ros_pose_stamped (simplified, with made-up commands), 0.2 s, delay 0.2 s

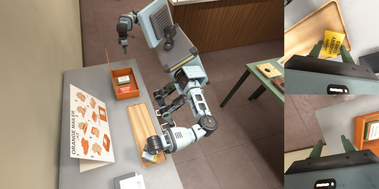R 418 -266 163, -1 1 -100, 0 100 1, 60. L 442 603 30, 6 -5 -100, 60 80 0, 59. Base. Camera 561 852 1000, -16 -58 -80, -97 26 1
right_pose: {position: {x: 0.4182, y: -0.2656, z: 0.1627}, orientation: {x: -0.001, y: -1.000, z: -0.003, w: 0.005}}
right_gripper: {position: 0.0598}
left_pose: {position: {x: 0.4415, y: 0.6029, z: 0.0296}, orientation: {x: 0.318, y: 0.947, z: -0.012, w: 0.037}}
left_gripper: {position: 0.0590}
base: {forward: 0.0000, left: 0.0000, turn_left: 0.000}

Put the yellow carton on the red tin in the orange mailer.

right_pose: {position: {x: 0.4184, y: -0.2655, z: 0.1626}, orientation: {x: -0.001, y: -1.000, z: -0.003, w: 0.005}}
left_gripper: {position: 0.0486}
